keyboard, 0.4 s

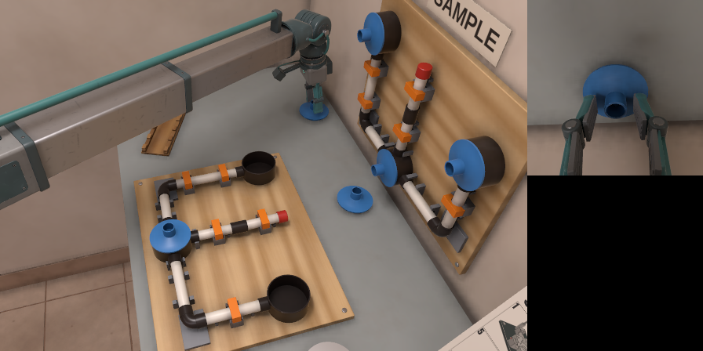R 148 775 1026, 12 99 3, -28 0 96, 42. Base. Camera 1662, 1 72 69, 100 -1 0

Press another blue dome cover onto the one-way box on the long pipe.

> x28
